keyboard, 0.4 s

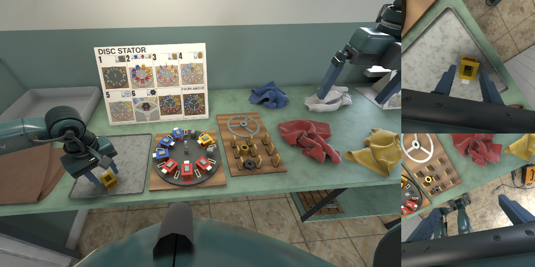R 325 210 317, 0 100 0, 99 0 -14, 110. L -283 457 268, 0 100 0, -72 0 -69, 45. Base. Camera 508, 0 72 69, 100 0 0

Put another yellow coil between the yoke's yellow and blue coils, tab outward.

L> f17 x23
